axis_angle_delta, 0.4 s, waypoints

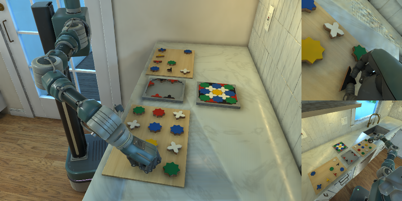R 299 -776 16, 0 -1 -100, 97 -23 0, 4, tips 18 33 106, 19 59 108, 7 44 68, -10 40 61, -21 39 54. Base. Camera 246 -1253 610, 12 81 -57, 99 -16 -1

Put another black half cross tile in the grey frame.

position: 0.8 4.9 4.0; rotation: 0.00 0.00 1.00 9.2; gripper: 0.0; thumb: 0.0 0.5 -0.2; index: 0.1 -0.7 -0.3; middle: 0.0 0.0 -0.4; ring: 0.0 0.1 -0.3; little: -0.1 0.1 -0.3
base: 0.0 0.0 0.0
